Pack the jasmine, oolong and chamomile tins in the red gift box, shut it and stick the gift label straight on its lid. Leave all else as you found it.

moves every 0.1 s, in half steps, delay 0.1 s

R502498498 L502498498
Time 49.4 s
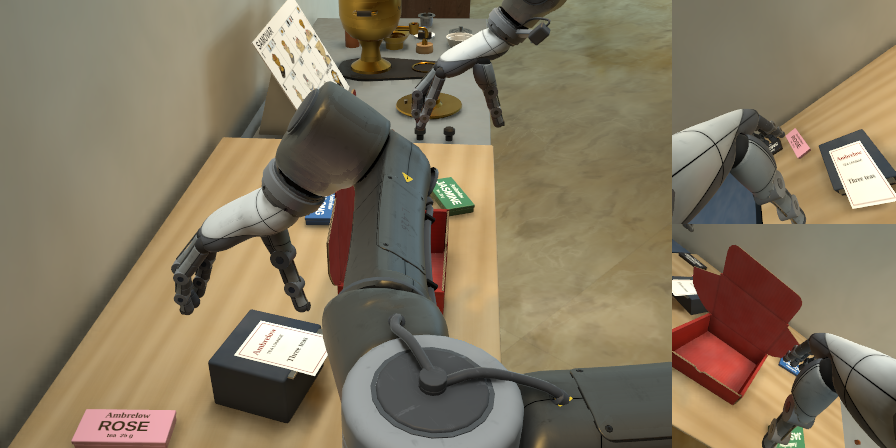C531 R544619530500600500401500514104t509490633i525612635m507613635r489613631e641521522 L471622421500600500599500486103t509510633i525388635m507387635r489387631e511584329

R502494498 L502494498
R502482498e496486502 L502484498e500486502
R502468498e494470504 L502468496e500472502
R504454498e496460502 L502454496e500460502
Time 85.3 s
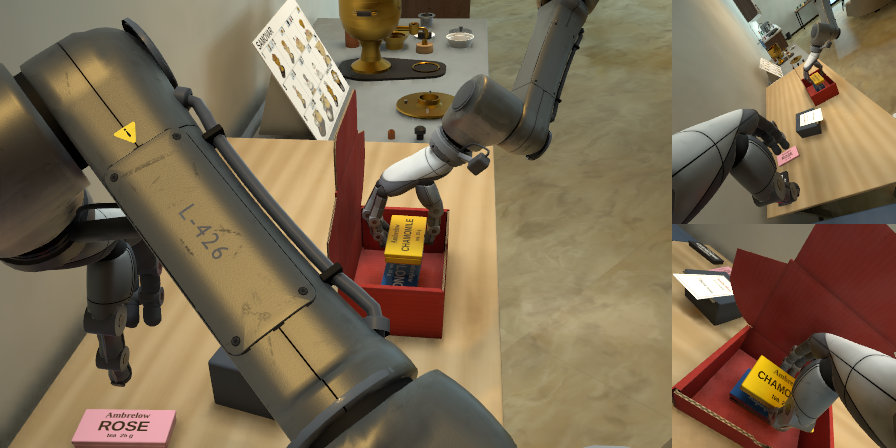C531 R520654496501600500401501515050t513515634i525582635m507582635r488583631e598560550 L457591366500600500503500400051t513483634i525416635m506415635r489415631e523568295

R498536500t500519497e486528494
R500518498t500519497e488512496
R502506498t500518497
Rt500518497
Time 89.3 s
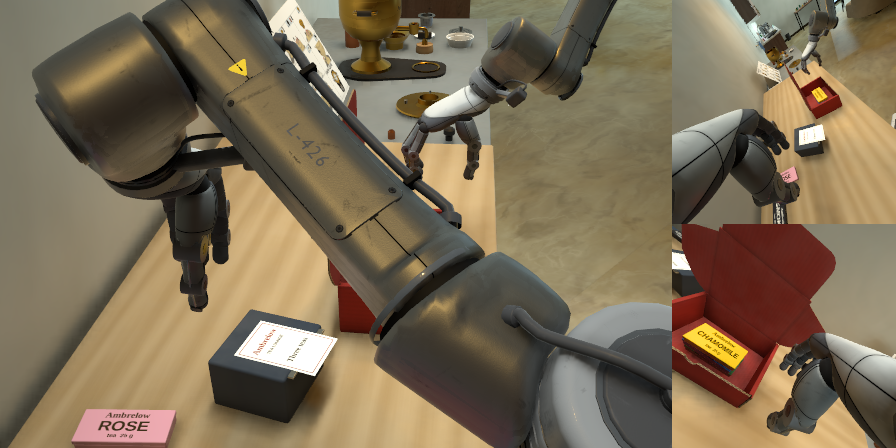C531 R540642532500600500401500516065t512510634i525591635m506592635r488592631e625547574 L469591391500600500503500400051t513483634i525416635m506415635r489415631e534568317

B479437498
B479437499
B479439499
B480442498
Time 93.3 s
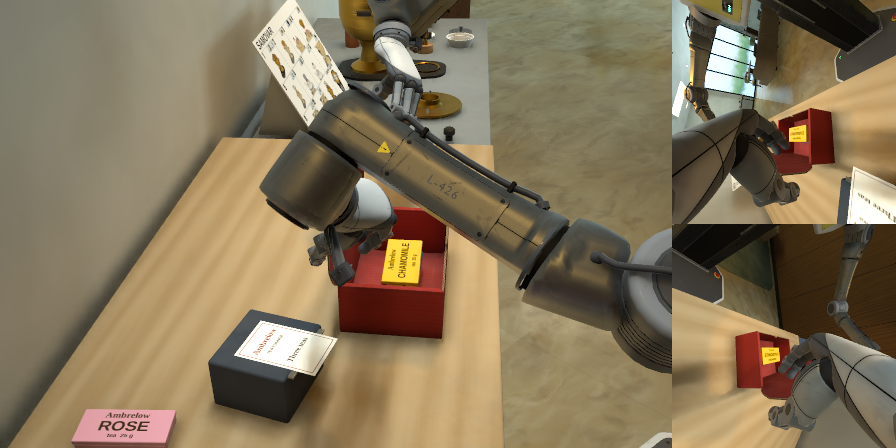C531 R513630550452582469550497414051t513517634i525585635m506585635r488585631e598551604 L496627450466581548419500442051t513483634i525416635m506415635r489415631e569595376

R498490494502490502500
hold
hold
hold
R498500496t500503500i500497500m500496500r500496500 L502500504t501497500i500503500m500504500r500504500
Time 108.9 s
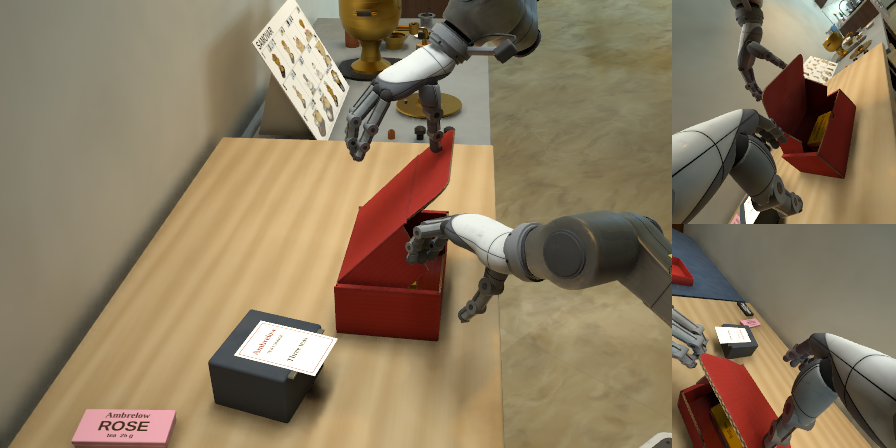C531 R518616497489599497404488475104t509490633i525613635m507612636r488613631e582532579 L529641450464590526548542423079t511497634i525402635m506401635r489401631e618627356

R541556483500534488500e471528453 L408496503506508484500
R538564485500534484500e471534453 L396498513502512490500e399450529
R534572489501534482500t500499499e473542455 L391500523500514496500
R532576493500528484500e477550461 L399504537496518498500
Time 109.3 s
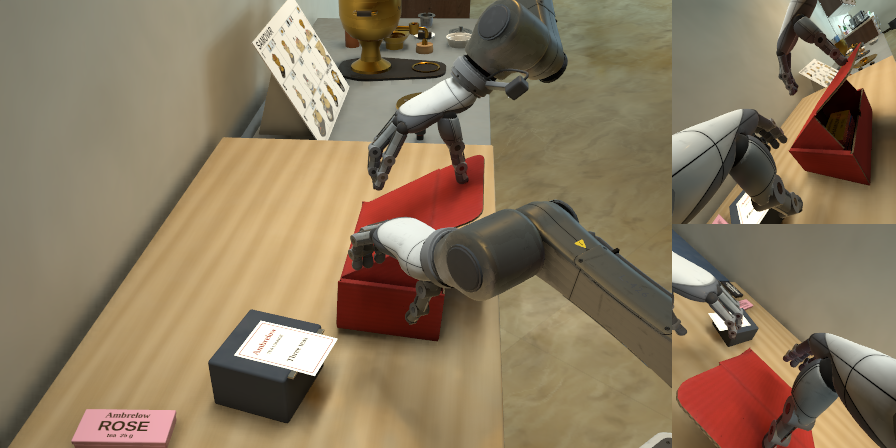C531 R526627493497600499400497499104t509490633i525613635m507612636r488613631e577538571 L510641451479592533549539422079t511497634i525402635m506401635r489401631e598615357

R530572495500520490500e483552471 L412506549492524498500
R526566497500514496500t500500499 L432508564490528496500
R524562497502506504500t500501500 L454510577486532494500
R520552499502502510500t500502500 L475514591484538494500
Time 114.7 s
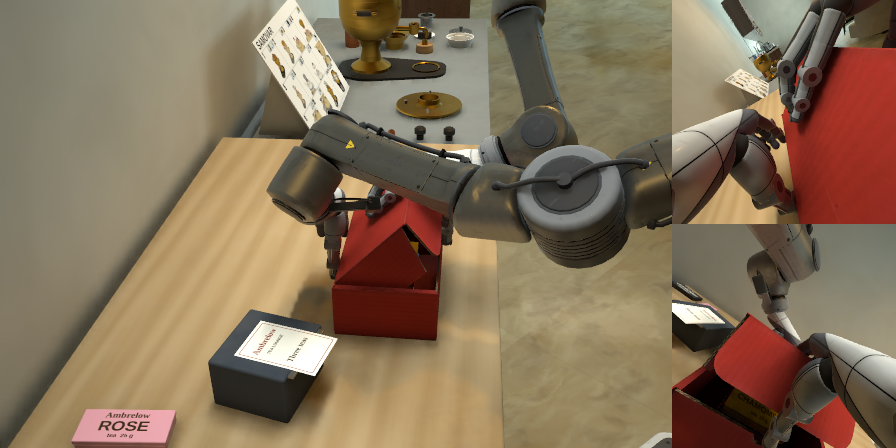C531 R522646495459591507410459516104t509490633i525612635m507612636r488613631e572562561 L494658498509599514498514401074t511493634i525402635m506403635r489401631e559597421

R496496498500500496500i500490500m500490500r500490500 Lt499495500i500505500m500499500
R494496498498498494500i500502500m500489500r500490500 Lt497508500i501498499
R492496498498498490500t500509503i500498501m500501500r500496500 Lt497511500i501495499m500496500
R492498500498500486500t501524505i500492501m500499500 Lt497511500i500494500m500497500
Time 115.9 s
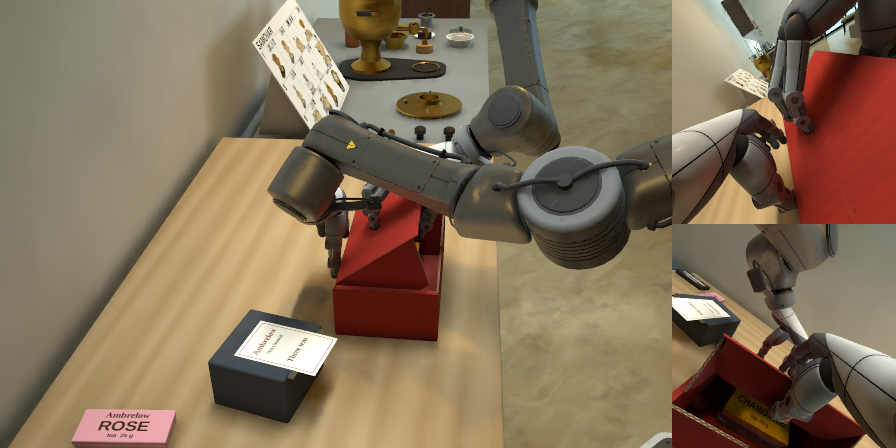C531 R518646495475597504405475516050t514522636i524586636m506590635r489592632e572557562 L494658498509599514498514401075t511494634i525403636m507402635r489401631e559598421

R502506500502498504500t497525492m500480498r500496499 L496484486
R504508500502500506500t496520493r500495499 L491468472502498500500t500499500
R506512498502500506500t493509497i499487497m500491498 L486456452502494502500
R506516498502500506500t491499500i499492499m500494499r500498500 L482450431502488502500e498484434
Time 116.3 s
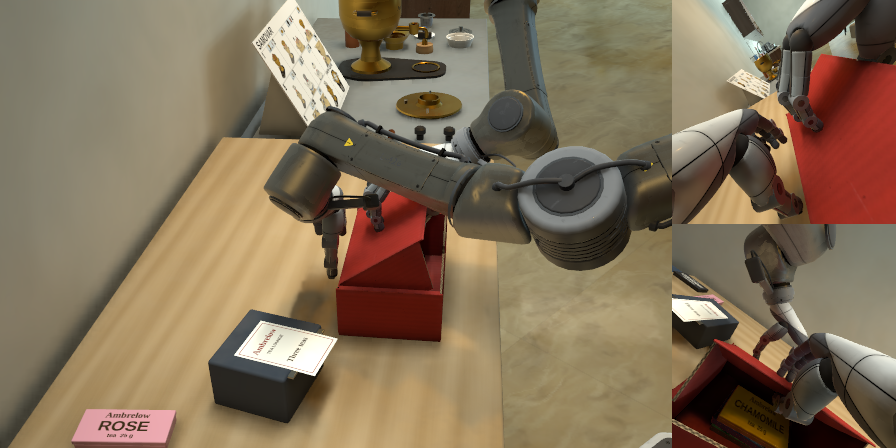C531 R517646495471596505406470516024t516536630i525575635m506578635r489587631e572558562 L493655496509599514499514401080t511498633i525402636m507402635r489401631e559597418

R506518498502500508500t492494502i500495500m500496499r500499501 L489450412504476504500
R506520498502500510500t493494502i500497500m500497500 L501456396506466506500
R506520500504500512500t495496501i500498500m500499500 L511466390508460508500
R506518500504498512500t496498500r500499500e498526486 L515472396508458508500
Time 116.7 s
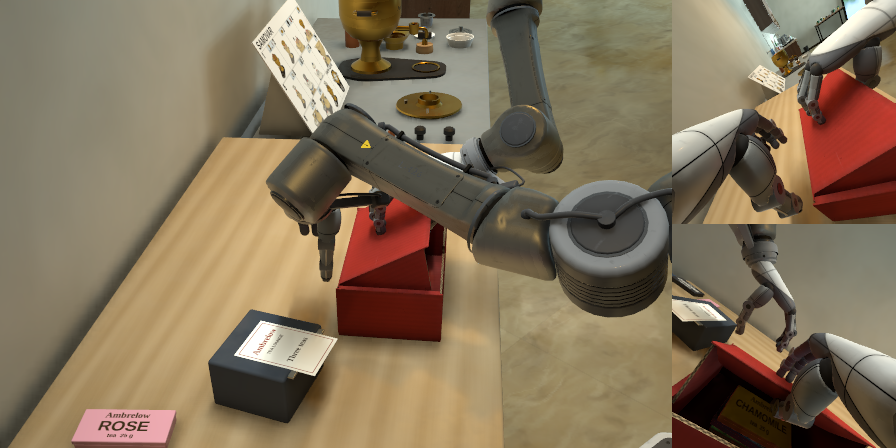C531 R517648495462593506409462516034t515526633i525575635m506577635r489585631e572563561 L490645478502598517515517403079t511497633i525402636m507402635r489401631e562597395

R504516500502498508500t497499500i500499500m501500500e498516488 L517480416506464506500
R504512502500500504500t498500500 L514484436506472506500
R502508502500500502500t498501500 L507490454504480504500
Rt498503500m500500501 L505494470502486502500
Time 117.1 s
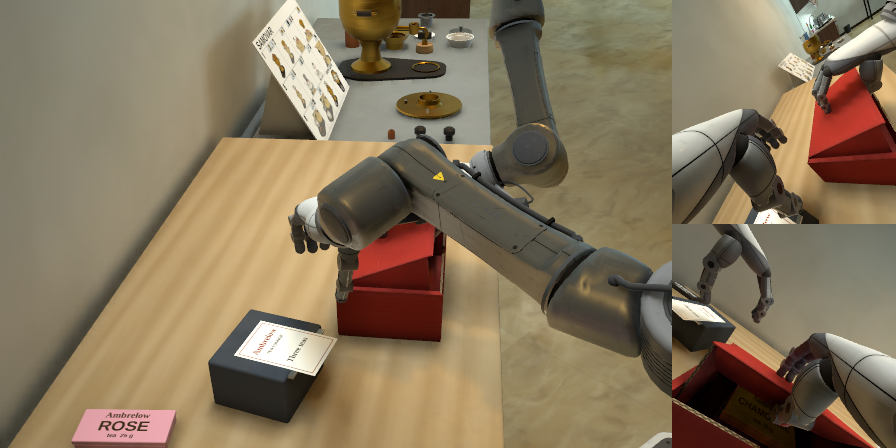C531 R518650494455589507412454515041t513519634i525576635m507578635r489584631e572566559 L493640459491597521539523411079t511497633i525402636m507402635r489401631e574600372

Rt497508499i499495499m499499500r500499500 L504496488
Rt497508499
Rt497508499i500497500 L502498502
Rt497507499m500499500r500499500
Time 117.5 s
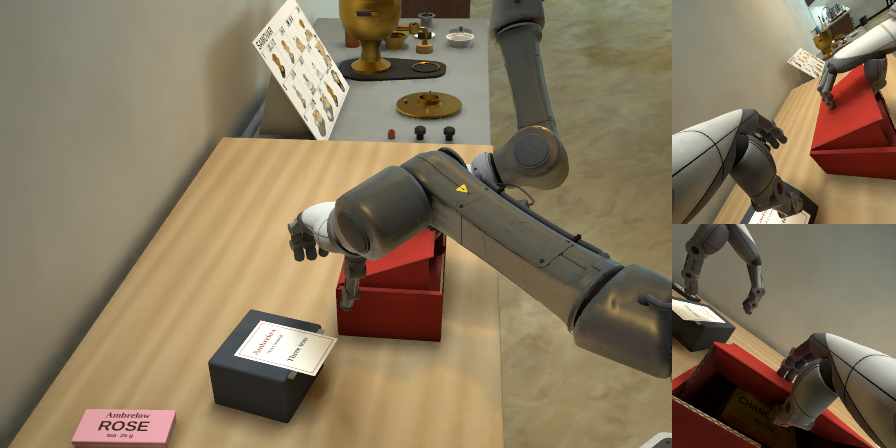C531 R518650494454589507413454514041t513519634i525576635m507578635r489583631e572567559 L494639455489597522544524414079t511497633i525402636m507402635r489401631e577601368

Rt497507499
Rt496506499r500499500
Rt497504499 L500498504
Rt498503500i500498500
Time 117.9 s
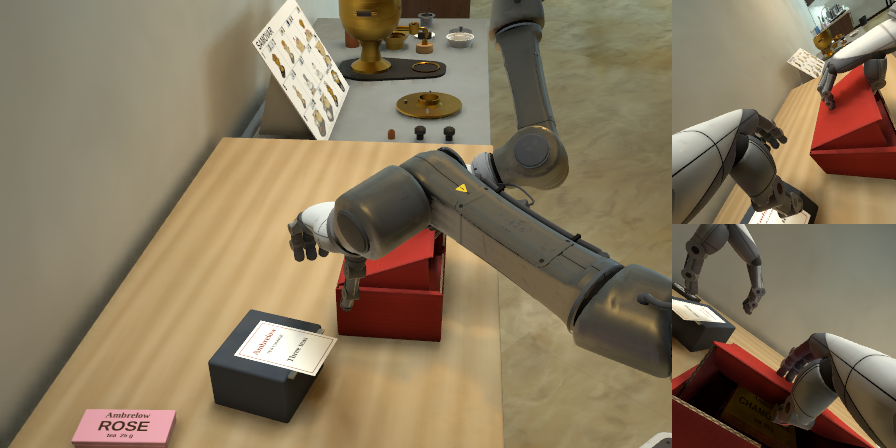C531 R518650494454589507413454514040t514521634i525576636m507578636r489582631e572567559 L494639455489597522544524413079t511497633i525402636m507402635r489401631e577601368

Rt498502500r500499500 L500500504
Rt498501500
Rt499502500 L502498502
Rt499503500
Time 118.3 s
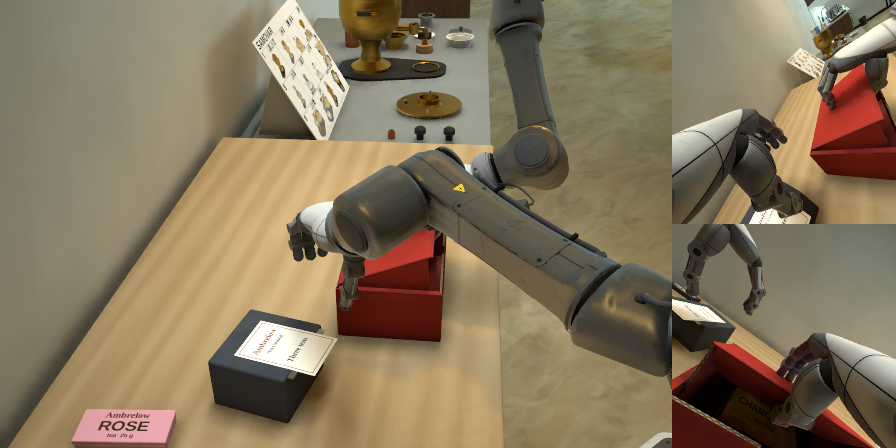C531 R518650494454589507413454514042t513519634i525576636m507578636r489581631e572567559 L493639455489597522544524413079t511497633i525402636m507402635r489401631e577601368

Rt498505499m500499500r500499500
Rt498507499i500497500
Rt498507499 Li500499500m500501500
Rt497506499r500499500 Lt499503501i498495501m499513498r500508499
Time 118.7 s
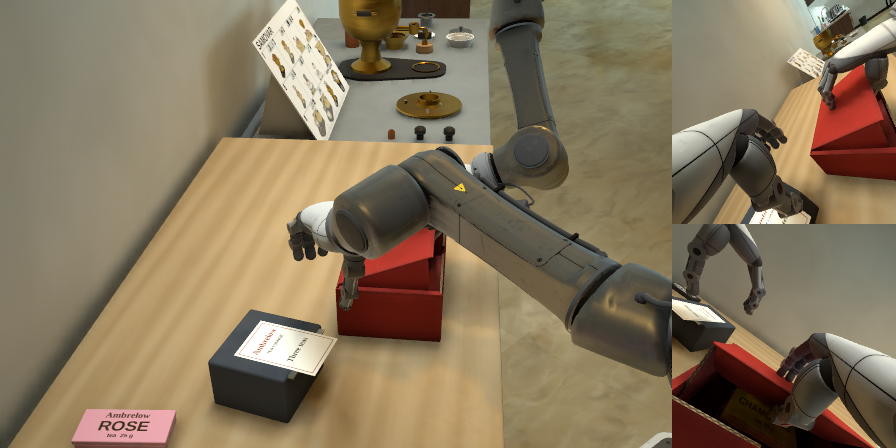C531 R518650494454589507413454514042t513519634i525576636m507578636r489581631e572567559 L493639455489597522544524413079t511497633i525402636m507402635r489401631e577601368

Rt497506499i500497499 Lt499508501i495491500m499534482r499534489
Rt497505499 Lt498511500i493489499m500547458r500552464
Rt497505499r500499500 Lt499509499i494492498m501534452r500543447
Rt497505499 Lr502520458
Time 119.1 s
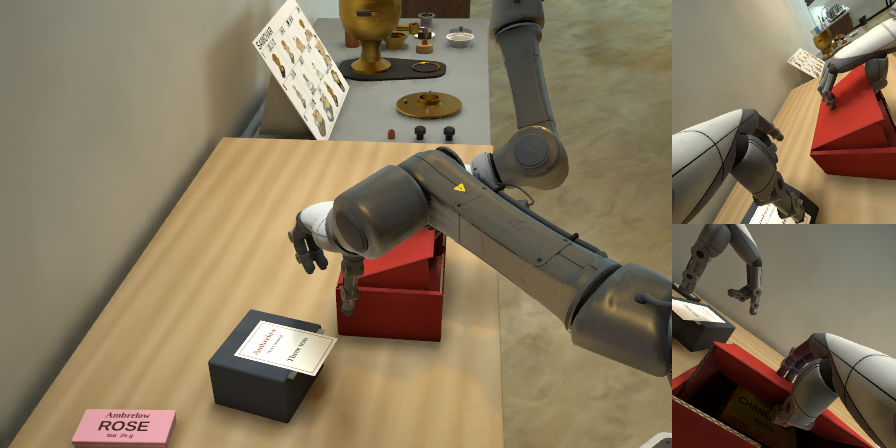C531 R518650494454589507413454514041t514520634i525576635m507578636r489580631e572567559 L493639455489597522544524413074t509505634i520392636m505438615r487437617e577601368

Rt497505499
Rt497505499r500499500 Lm500501495r501501493
Rt497505499 Lr500499495
Rt499502500i500499500 L502498498498496498500t501495501i500503501
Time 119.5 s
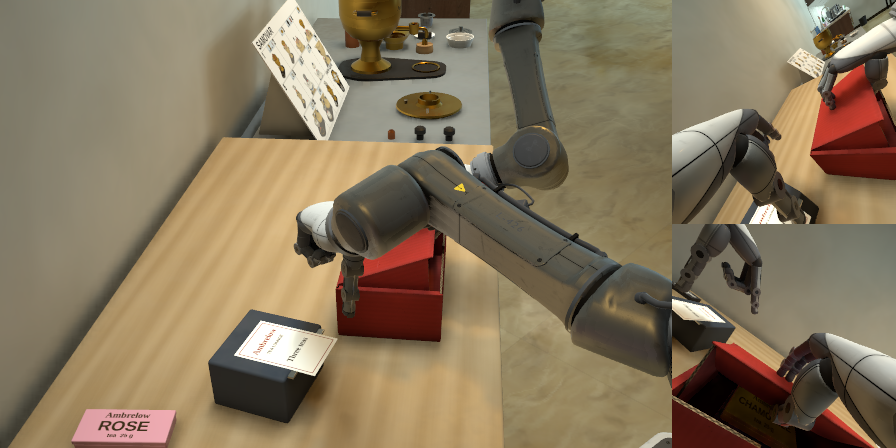C531 R518650494454589508413454514041t514520634i525576635m507578636r489579631e572567559 L493639455489597522544524413073t509510633i516388634m507453581r489458574e577601368

R504504500498500496500t500499500i500500501m500499500r500501500 L504496494492490496500t501491501i500507501
R506502500498498492500i500501500m500501500 L506496486484482492500t502489500i500510501
R508500498498498488500m500501500r500502500 L507498478478470489500t502490500i500510500
R508498498498498486500t500501500i500501500m500501500r500502500 L507502472474460489500t502491500i500509500
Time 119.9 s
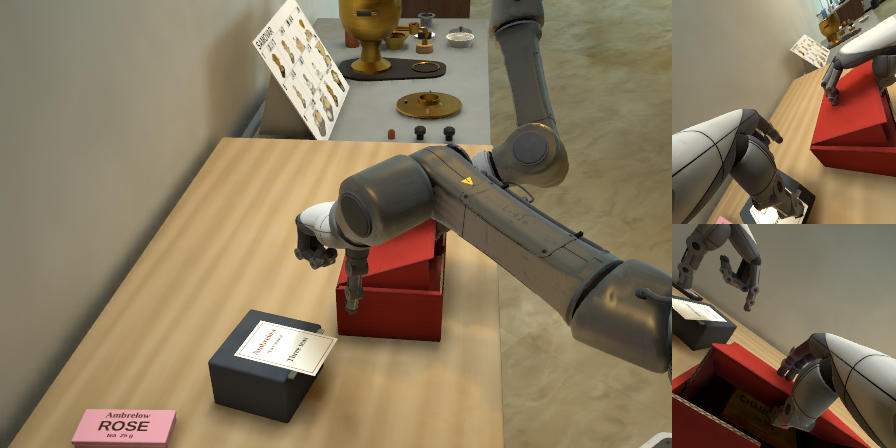C531 R518650494457590507411457514046t513517634i525578635m507580636r489579631e572566560 L494639452492599513554515417058t510499634i516397636m507453580r489456571e577600367

R510496498497498482500t500501500r500502500 L509506466470454491500t502491500i500510500
R510494498497498476500t500497500i500503500m500503500r500505500 L509510464468452497500t502490500i500510500
R510492498495500470500t499494500i500509499m500507499r500509500e500464508 L509514462470450503500t502489500i500511500
R512488498495500466500t499491500i500513499m500510499r500511500e498456504 L511518462472450511500t502490500i500510500
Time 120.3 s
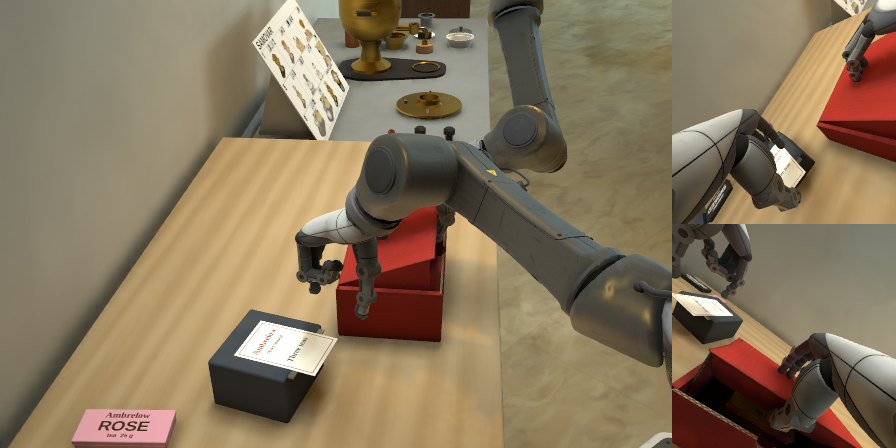C531 R520649494471595505406470514056t512513634i525584636m507587636r489584631e572562562 L495641443496599490579497439040t512488634i516410636m507453580r489456571e576600368

R514482498495500468500t498489499i500515499m500512498r500511500e502458508 L513520462473450521500t502491500i500511500
R520476497495500474500t498490499i500514499m500511499r500509500e502458506 L513520464479454529500t500499500i500504500
R530472497497500478500t499493499i500506500m500503500e502460506 L515520470483460537500t500489498i501513497m500500498r500500498
R538470497498500486500t500500501i500498501m500498501e504470508 L517520475489468544500t500503500i500502500m500499500r500501500
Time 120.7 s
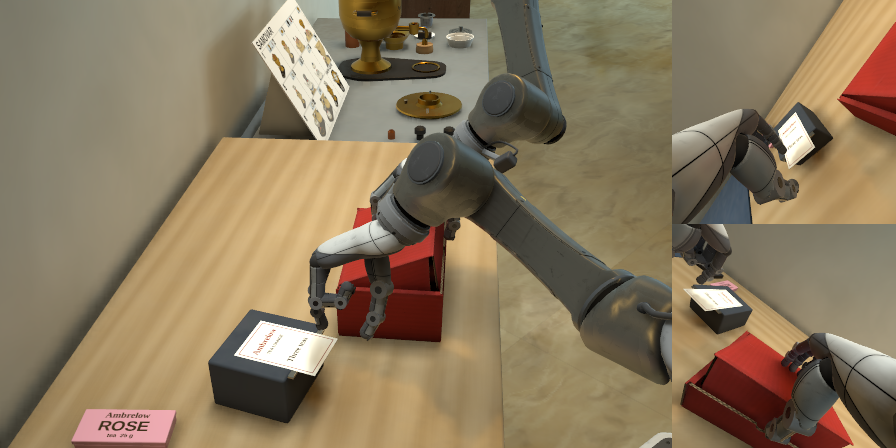C531 R525646493492600501401492515085t510500633i525602634m507601634r489597632e573553563 L497645434487595471596505472026t514479634i517420636m507453580r489456571e579606370

R542474495t501505501e504482508 L519518483495476548500t500500501m500500501
R542486495e502496504 L518518489502484550500t499500500i500500501m500500501r500500501
R538494495502500506500e498502498 L516512497508494552500t501485497i501514497m500500498r500499498
R538514495502500508500i500499500e496520494 L516512504512504552500t500499500i499500500m500500501r500499500
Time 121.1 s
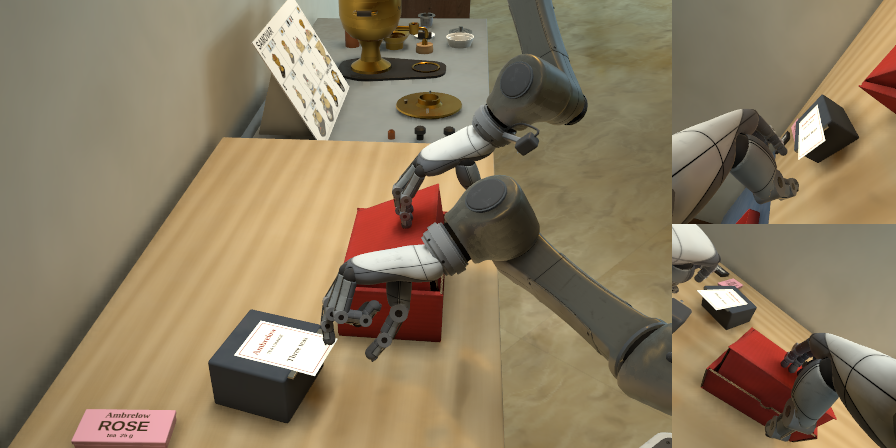C531 R533642492496600500401496515079t511503634i525598636m507598635r489598632e573549565 L499648431460585467591538488021t514476634i517424635m507453580r489457571e588618370

R532532495502500508500t500501500e494536492 L516512508518512551500i499495501m500500501
R524544499502500506500e494544490 L516510512523520547500
R518544499500500506500m500498500e496542490 L514508514523528541500e530510487
R514542500500500506500m500497500 L510512512523534533500e533496467
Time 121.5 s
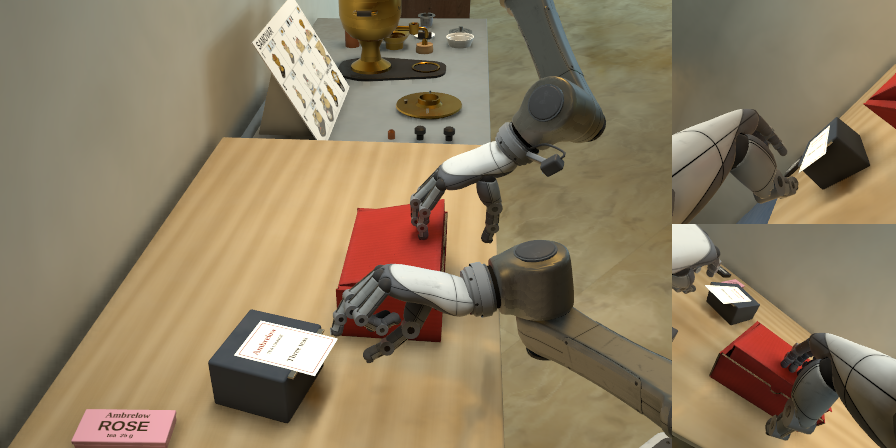C531 R539649491490599502402489515078t511504634i525598636m507600635r489598632e572554563 L500649433429569484571570488022t514476634i516423636m507453580r489456571e601625365

R510536500 L506516506523538527500e523484467
R508526500500500502500m500496500 L502522500519538517500
R504514502500500502500m500496500 L496526492516536508500
R502502502m500496500 L494526486512530504500
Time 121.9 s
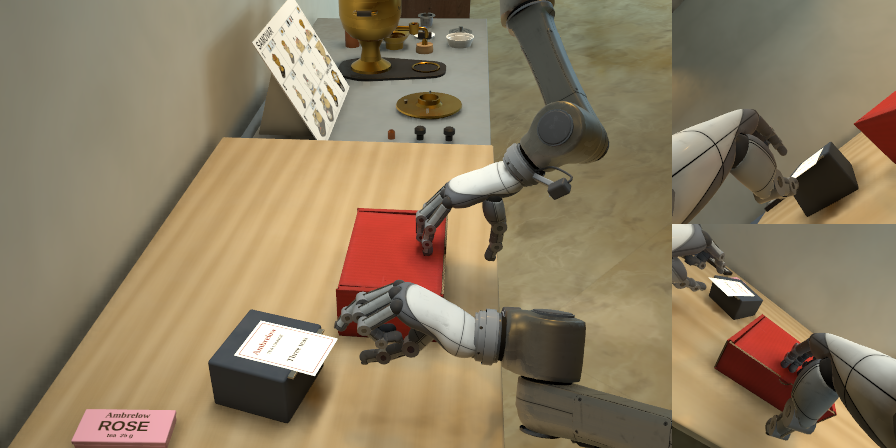C531 R540655491487599502402486515078t511504634i525598636m507599635r489598632e572561561 L501651436418556510554582484022t514476634i516423636m507453580r489456571e606622359

R498490504m499496500 L493524484508524500500
R492474504500500496500 L490516486504518496500
R488458504498500494500m500499500 L494512488502512496500
R490458504m500502501 L498504492502506498500
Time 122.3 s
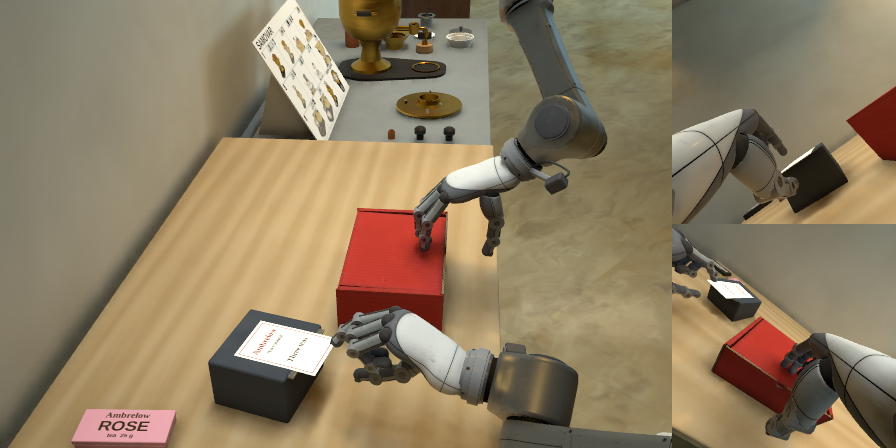C531 R539653491487599502402487515076t511504634i525598636m506596635r489598632e572560562 L499656433421554529550584480022t514476634i516423636m507453580r489456571e603615354

R494468502500500498500e500472502
R498482502500500498500m500502500e500482498 L502498500
R500490502e500488498
Re500498502
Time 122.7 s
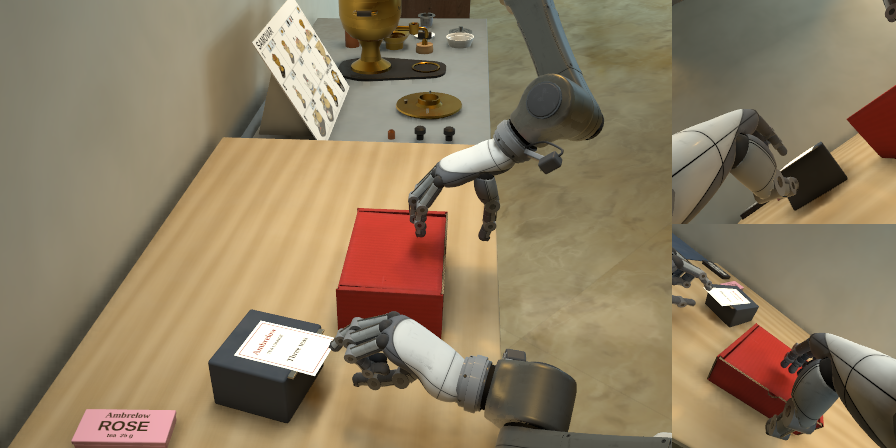C531 R537646491489599502402489515077t511504634i525598636m506598636r489598632e573554563 L498657432422554531550584480022t514476634i516423636m507453580r489456571e602614354

hold
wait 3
R502500502
R502500504
hold
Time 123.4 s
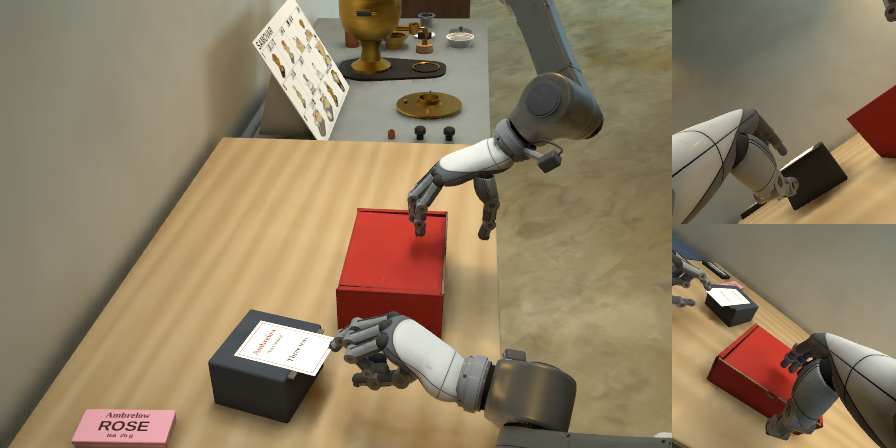C531 R537646491489599501402489515077t511504634i525598636m506598635r489598632e573553563 L498657432422554531550584480022t514476634i516423636m507453580r489456571e602614353

hold
hold
R498496508500494500500t500502500i500497500m500496500r500497500 L496498504t501495500i500505500
R490494516500486498500t501506500i500493500m500493500r500494500 L490498508t501494500i500506500
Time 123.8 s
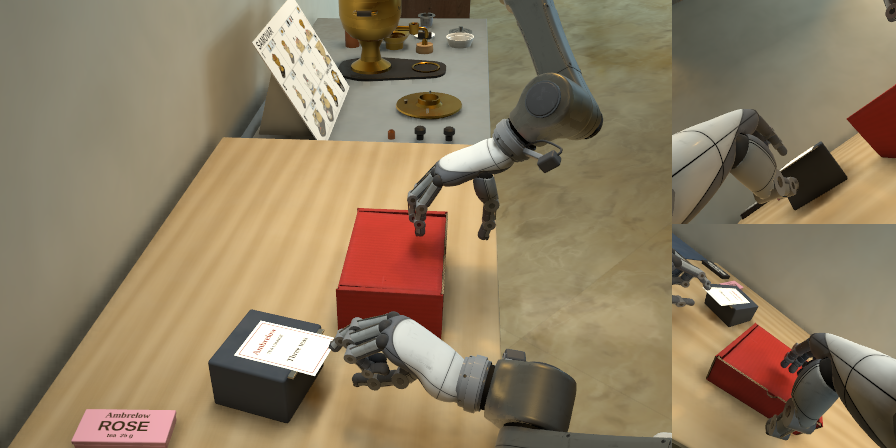C531 R537646491489599502402489515077t511504634i525598636m506598635r489598632e573553564 L498657432422554531550584480022t514476634i516423636m507453580r489456571e602614353

R479490529500476498500t501509500i500491500m500490500r500491500 L480498515i500507500
R469488539502466498500t502510500i500490500m500490500r500489500 L471498519t501496500i500507499
R463486547502460496500t502510500i500490500m500489500r500489500e526464555 L467498519t500496500i500507499
R460484549500456494500t502510500i500489500m500489500r500489500e530462557 L467500517i500506500
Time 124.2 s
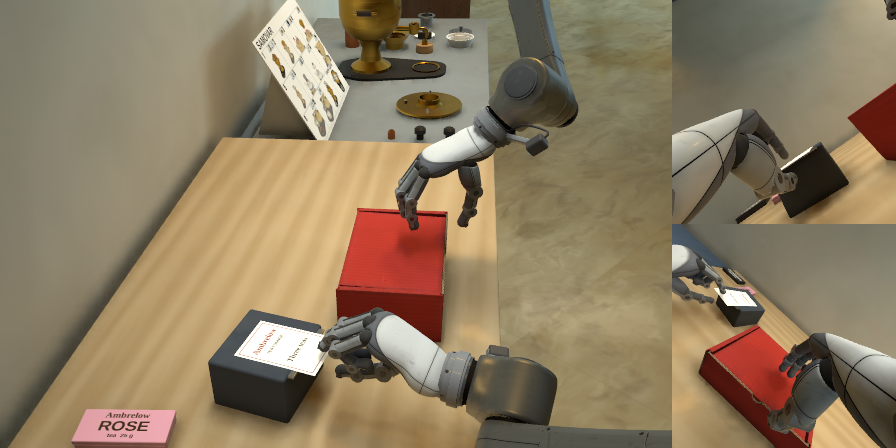C531 R532645498491600501401491494056t513514634i525586636m506586635r489587632e576550572 L493658435422554531550584480011t515470634i517432635m507453580r489456571e598615357

R458482549500454496500t502510500i500489500m500489500r500489500e530466553 L476498513t500496500
R458482549500452496500t502509500r500493500e525468537 L488498508500502500500t501496500i501504500
R458482549500452496500t501509500i500495500m500495500r500494500 Lt501496500i501506500
R458484551500454496500t500503500i500496500m500496500r500496500 L502498500t501496500
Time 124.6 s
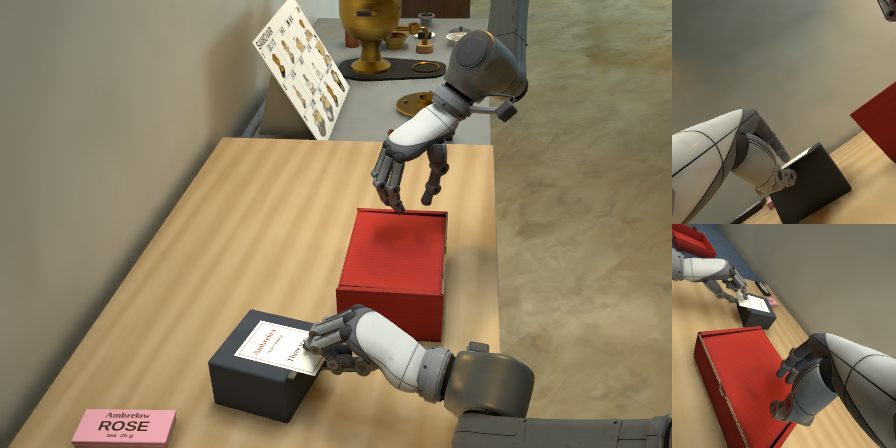C531 R523642507495600500407495464033t514525634i525575636m506574635r489575632e582542582 L488658437422554532550584480004t516466634i517437636m507453580r489456571e594614361

R458482551500454496500t501503500 Lt501496500i501505500
R459482547500456496500t500503499i500497499 Lt501496500i500501499
R463484541500462496500t500501500i500499500 Lt501496500
R471488533500470496500t500501500 Lt501495500
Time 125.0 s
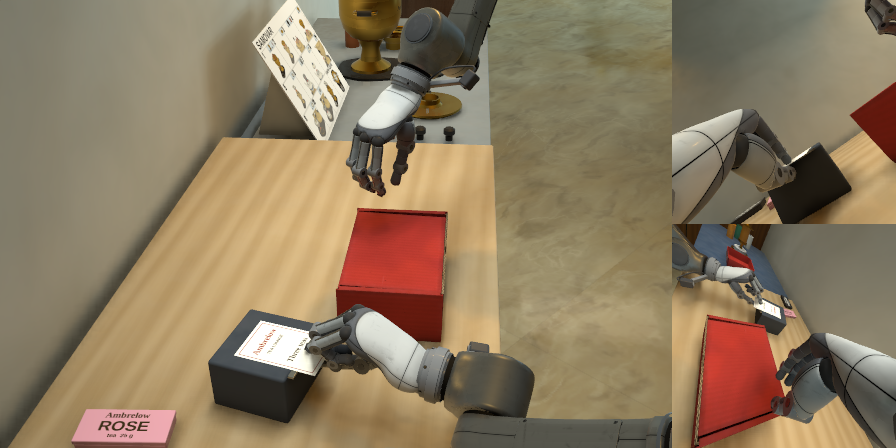C531 R513638518498600500427498432023t515531634i525570635m506571635r489571632e584535583 L488658437422554532550584479000t517461634i518440636m507453580r489456571e594614361

R481490523502478498500 Lt501495500
R490492516502486500500 Lt500498500i499500500
R498496508500494500500 Lt501494498i501507498m500500499r500500499
Lt501488495i502513495m500500496r500500497
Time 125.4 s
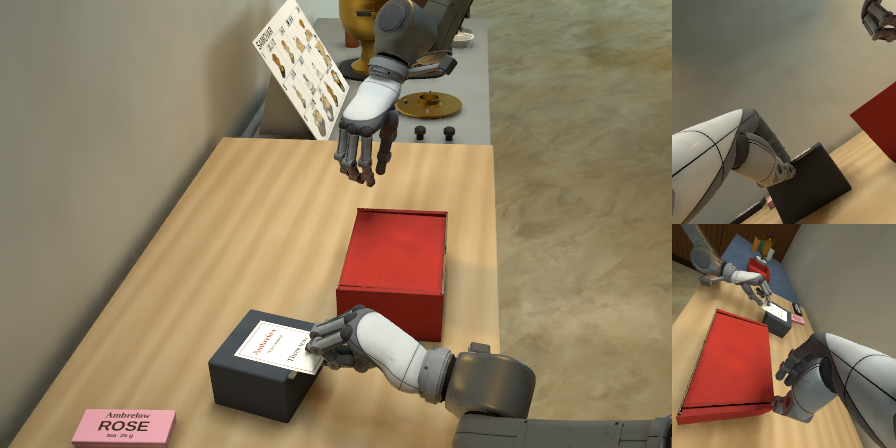C531 R509637523500600500438500422023t515531634i525570636m506571635r489571632e582531578 L488658437422554532550584479000t517459635i517439636m507453580r489456571e594614360

Lt501484494i503517493
Lt501487495i503517493m500500496r500500497
Lt501487495m500500497r500500497
L506496500t500487495m500500497r500500497
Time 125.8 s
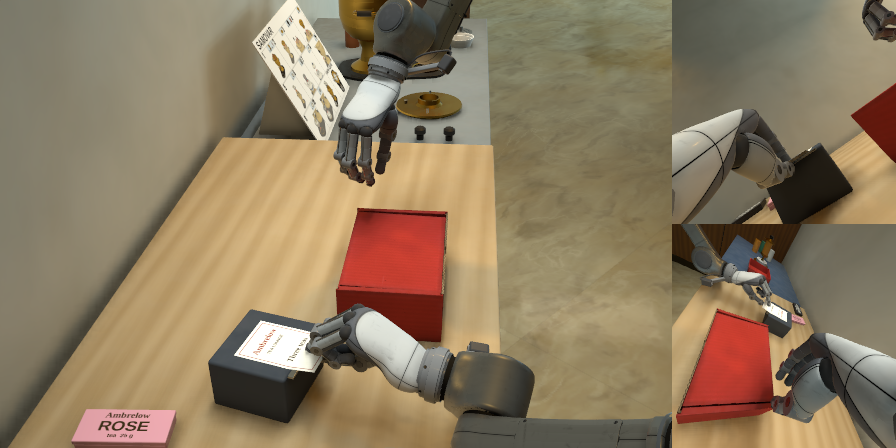C531 R509637523500600500438500422023t515531634i525570636m506571635r489571632e582531578 L488657437422554532550584480000t518456633i518441635m507453576r489456568e594614361

L510490498t500488496m500500497r500500497
R502498502 L520482495t500488495m500500497r500499497
L528468493500500502500t500488495m500500497r500499497
L530452491504500508500t501487495i503513495m500500497r500499497
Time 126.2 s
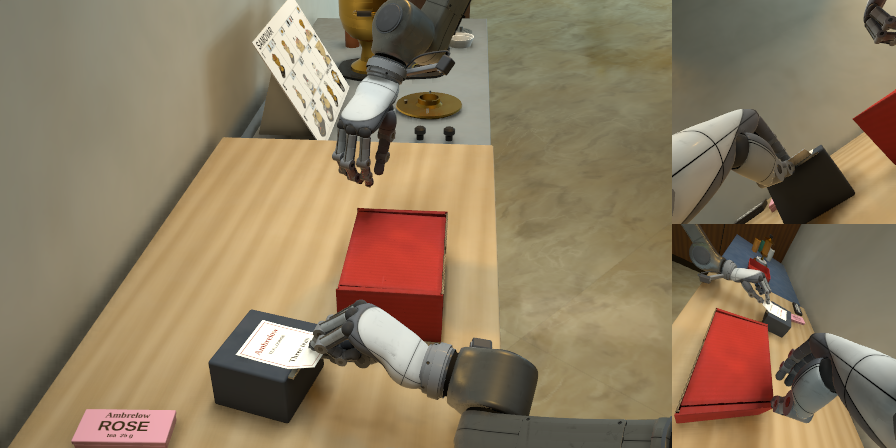C531 R509637523500600500438500422023t515531634i525570636m506571635r489571632e582531578 L490655437422554532550584479000t518455633i518443634m507453572r489455564e595614359

L522440495506500512500t501487495m500500497
L518438507506498514500t501487495i502513495m500499497r500499498
L519442521505498516500t501488495
R502500502 L525448539505496516500t501487495i501513494r500499499
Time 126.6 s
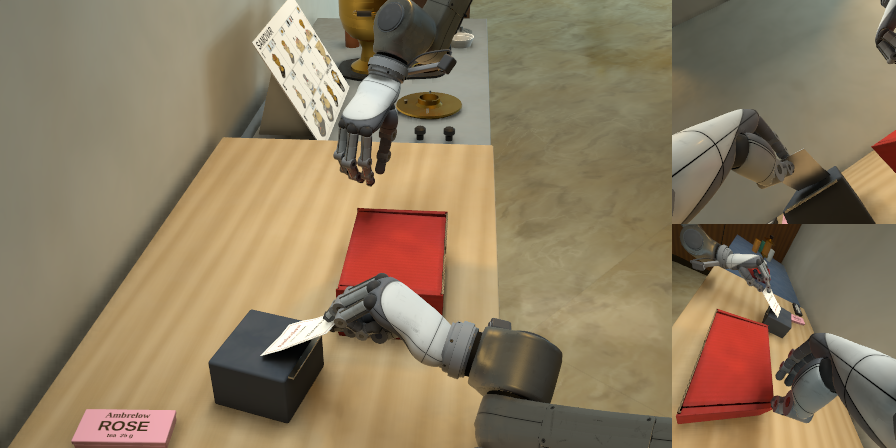C531 R509637523500600500438500422023t515531634i525570636m506571635r489571632e582531578 L494644436418548533544588482000t518455633i520443635m507452569r489454561e599612354

L530456553506494514500t501487495
L538470571504492508500e503544542
L541482583502490506500
L545490591502490504500
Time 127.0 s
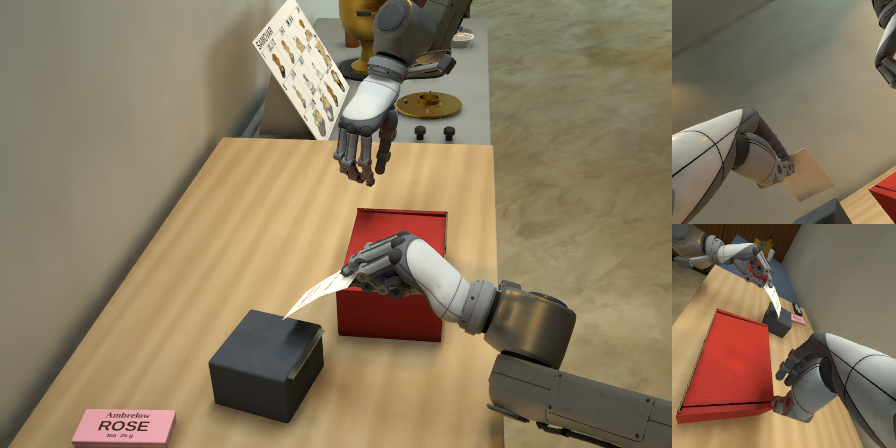C531 R509637523500600500438500422023t515531634i525570636m506571635r489571632e582531578 L501634449413539530537592488000t518455633i519443634m507452568r489454560e601619359

L547494598500490502500
L547494600500490500500e503560586
L547496600500490500500e503554590
L547496598500490502500e505550596
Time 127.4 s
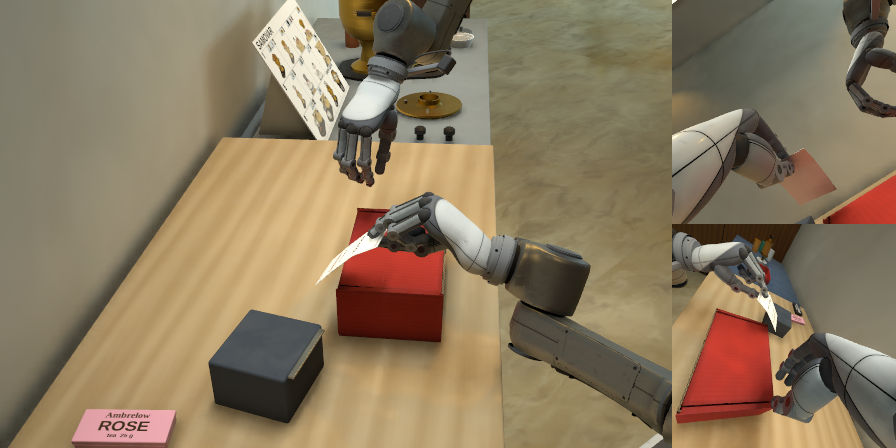C531 R509637523500600500438500422023t515531634i525570636m506571635r489571632e582531578 L509634467411538524537593490000t518455633i519443634m507452568r489454560e603632375

L547496596500490502500e507544600
L543496585500490500500e507534592
L536496573500492500500e508524580
L526496553500494500500e504514560
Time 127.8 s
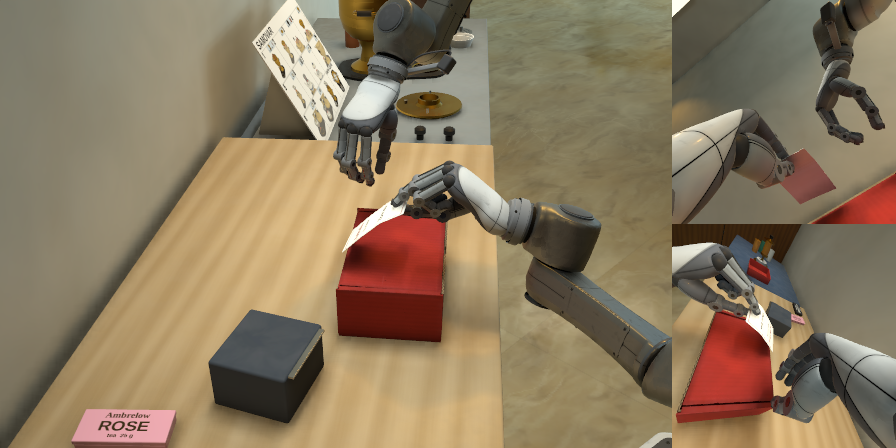C531 R509637523500600500438500422023t515531634i525570636m506571635r489571632e582531578 L518633487409537516537593493000t518455633i519443634m507452568r489454560e605642395

L517498533
L510498514
hold
L502498498500500500500
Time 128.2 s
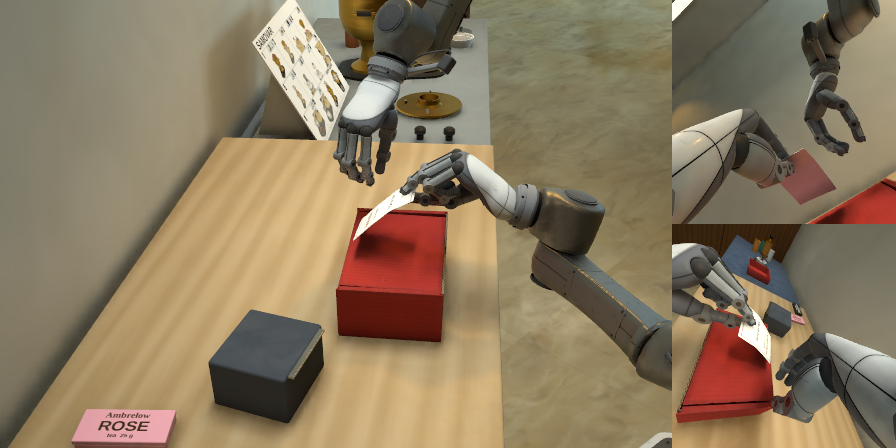C531 R509637523500600500438500422023t515531634i525570636m506571635r489571632e582531578 L522633495408537514537593494000t518455633i519443634m507452568r489454560e606644404

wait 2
L500504496502498500500
L496510496506498498500
R502498498 L494518496508496498500
R502500494 L494524494510494498500
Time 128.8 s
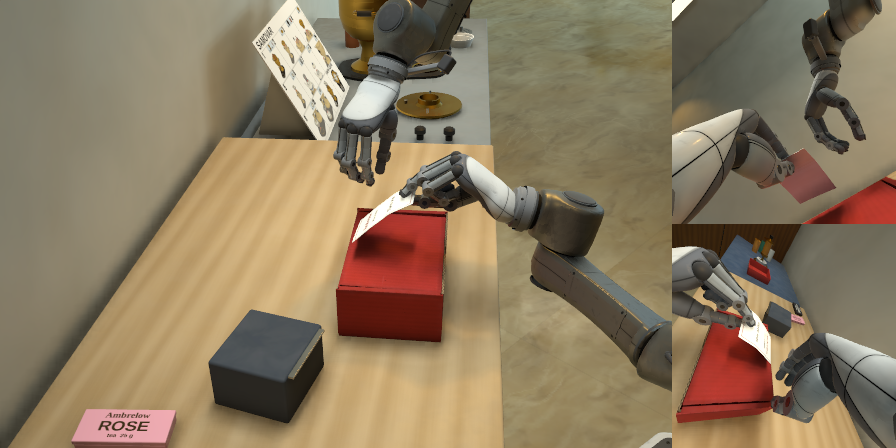C531 R509637523500600500438500422023t515531634i525570636m506571635r489571632e582531578 L522634495408537513537593495000t518455633i519443634m507452568r489454560e606645405

R503502482 L498526494510494496500
R501506470 L506526494508496492500
R501508456 L514526494502498490500
R502512446 L518524495498500486500
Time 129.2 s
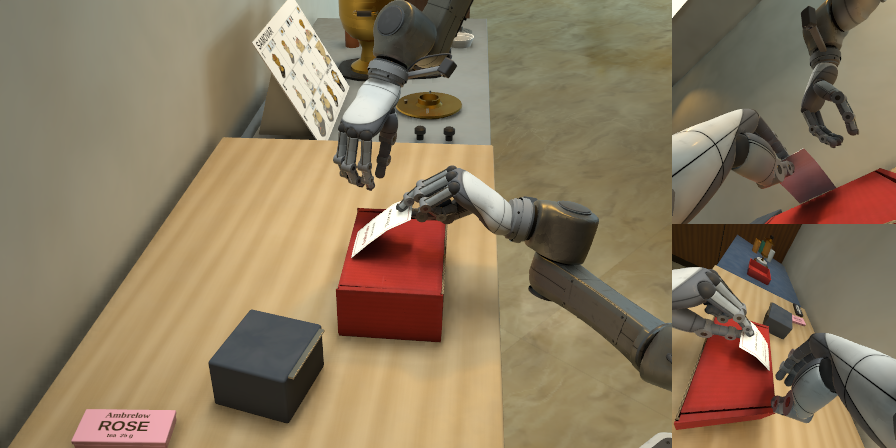C531 R509638521500600500438500422023t515531634i525570636m506571635r489571632e581532576 L521639494409539513540592503000t518455633i519443634m507452568r489454560e609646407

R502514442 L520524495499500482500
R502516442500500500500 L518524497499500482500
R504520450 L514524498497500482500
R507524458 L512526498497500484500
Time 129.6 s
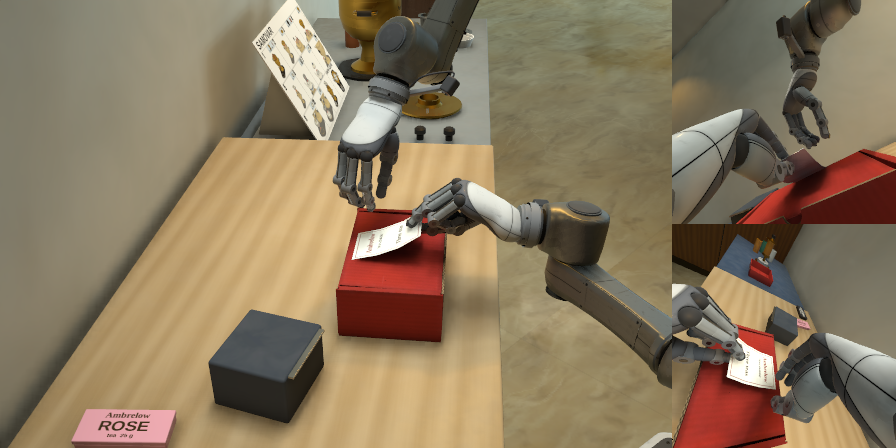C531 R509641509500600500438500422023t515531634i525570636m506571635r489571632e577535570 L524645493414549512550587503000t518455633i519443634m507452568r489454560e614648407

R509524466500500500500 L508518498498500488500
R509522474 L506512498498500492500t504487495
R509518480
R506510488 Lt504487495
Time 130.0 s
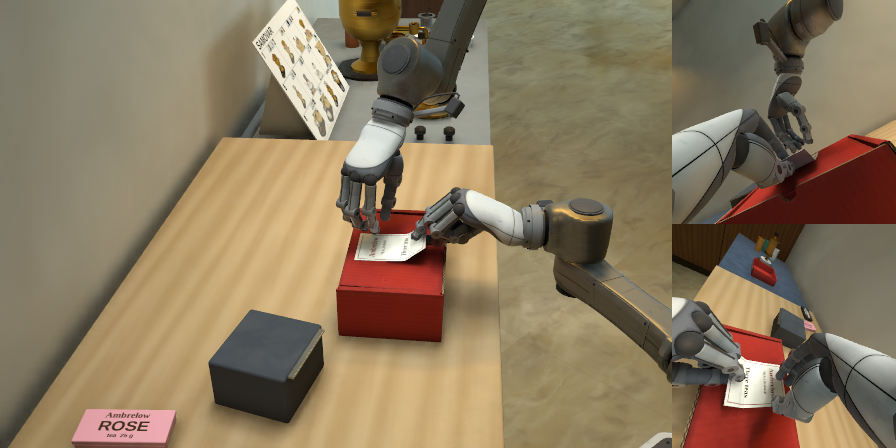C531 R510647500501600500438501422023t515531634i525570636m506571635r489571632e575540566 L526651493420559511559581502000t518455633i519443634m507452568r489454560e617650407

R504504494 L502498500t504487495
R504500498 Lt504487495
Lt504487495
Lt504487495
